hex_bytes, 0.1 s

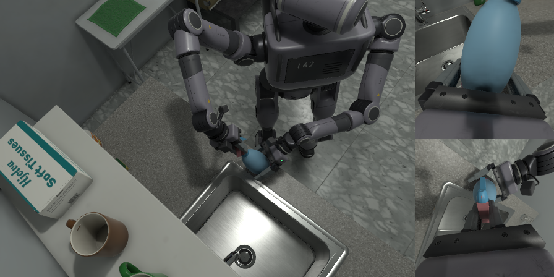R -32 943 375, 46 88 -13, 89 -46 6, 21. L 13 1069 353, -78 50 -37, -27 27 93, 94. Camera 1126, -14 90 41, 99 15 0

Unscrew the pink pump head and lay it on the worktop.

800800800800800800FFF800800800800800800131
